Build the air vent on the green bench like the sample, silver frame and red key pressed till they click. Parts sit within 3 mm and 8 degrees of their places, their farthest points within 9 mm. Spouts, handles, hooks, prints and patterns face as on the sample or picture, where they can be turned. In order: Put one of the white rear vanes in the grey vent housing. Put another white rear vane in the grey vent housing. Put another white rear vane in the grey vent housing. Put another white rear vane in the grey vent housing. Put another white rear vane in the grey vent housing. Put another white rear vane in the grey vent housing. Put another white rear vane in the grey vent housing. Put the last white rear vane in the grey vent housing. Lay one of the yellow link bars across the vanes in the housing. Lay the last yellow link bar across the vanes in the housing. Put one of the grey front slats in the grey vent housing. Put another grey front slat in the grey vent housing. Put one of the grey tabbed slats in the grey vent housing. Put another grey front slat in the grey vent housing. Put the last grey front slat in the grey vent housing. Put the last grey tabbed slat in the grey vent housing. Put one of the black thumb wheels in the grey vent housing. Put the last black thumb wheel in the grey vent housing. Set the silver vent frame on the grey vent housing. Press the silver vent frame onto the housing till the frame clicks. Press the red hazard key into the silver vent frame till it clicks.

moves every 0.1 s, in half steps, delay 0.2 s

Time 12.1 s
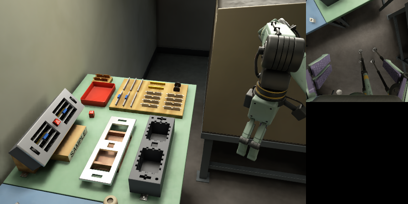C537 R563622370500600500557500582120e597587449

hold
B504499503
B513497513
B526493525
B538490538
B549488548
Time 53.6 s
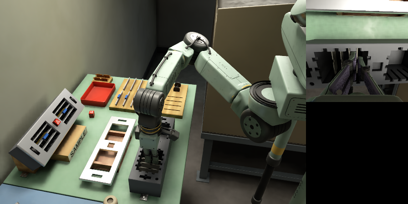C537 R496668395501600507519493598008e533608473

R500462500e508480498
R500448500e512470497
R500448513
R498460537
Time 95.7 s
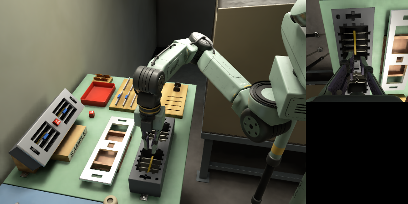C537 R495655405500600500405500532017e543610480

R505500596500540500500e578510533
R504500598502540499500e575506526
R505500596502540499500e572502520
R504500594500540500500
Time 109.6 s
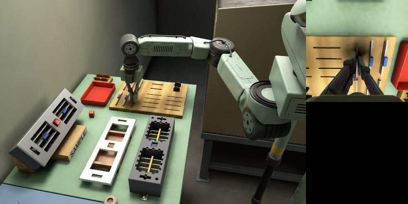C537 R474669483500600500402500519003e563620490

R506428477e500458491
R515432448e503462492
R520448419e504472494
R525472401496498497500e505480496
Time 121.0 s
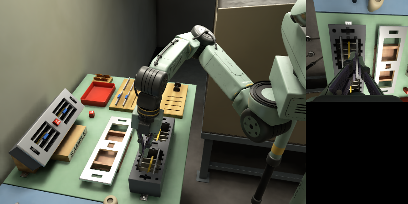C537 R490654390488599495402490520003e537603474

R500500500
hold
R500504500
R500510500
R501514502500502500500
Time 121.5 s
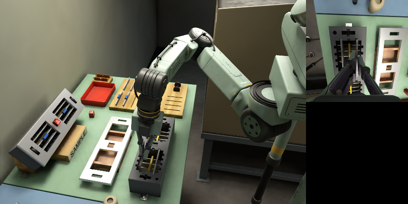C537 R490654390488599495402490520003e536604474

R499516503
R498516501504500500500
R499516498511500499500
R500514496513500498500
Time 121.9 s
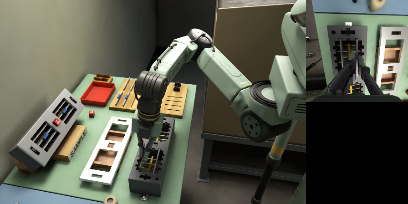C537 R490657390489599496403490520003e536605474

R501512497508500498500
R500508500
R500506500
R500504500
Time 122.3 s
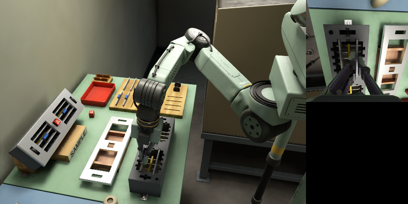C537 R490660389489599502402489519003e533603471

hold
hold
hold
R502500499500500500510
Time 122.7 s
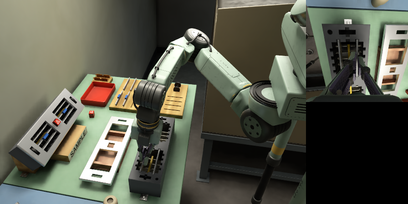C537 R490660389489599502403489520003e533603471

R502498499500500500503
R503488501
R498478505e509488500
R493476526e520492510
R487478551500500500511e534502524
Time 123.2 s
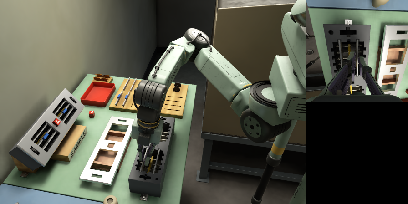C537 R490659390490599502402489519008e534602471

R480488577499500498500e544518536
R474494597500500496500e552526542
R471500605500500496500e552528539
R472500607500500496500e550526534
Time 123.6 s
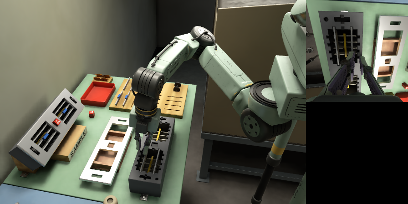C537 R487655402490600502402490520019e542605478

R471500610e544524527
R471500610500500496500e540520523
R472502607e533516517
R471502610500500496500e528518515
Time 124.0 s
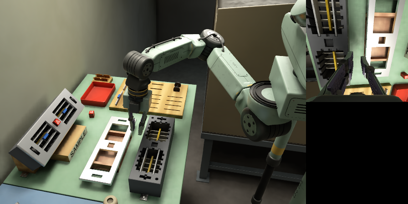C537 R480655427494600500402494519019e552611484

R471500610e521516512
R472500607501500497500e515512508
R472500607501500497500e506506504
R471500605503500496500e498506501
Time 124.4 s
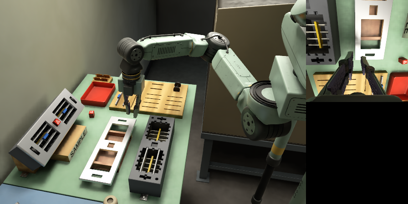C537 R475655448496600500402497519019e557614487

R470502608503500496500e493506499
R470506606501500497500e488506497
R474518593e490508498
R479532579
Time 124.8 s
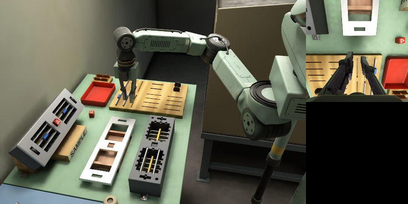C537 R469655470499600499402500519019e556616487

R485536547
R492528520
R495516504
hold
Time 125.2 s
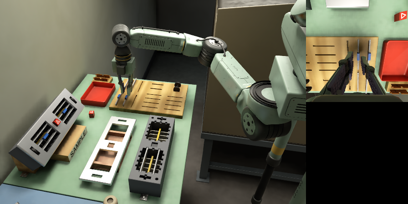C537 R466661484500600499402500519019e554619487

hold
hold
hold
R499508498
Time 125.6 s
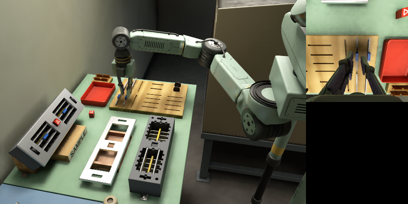C537 R465663485500600500402500519019e554620487

R501518497
R502522499
R500518500
R500512500
R500506500
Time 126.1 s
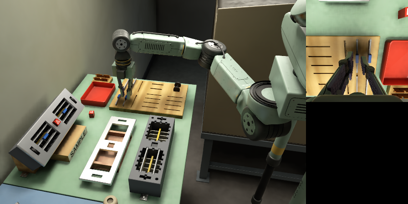C537 R465666484500600500402500519019e554622488

hold
R500500500500500500481
hold
hold
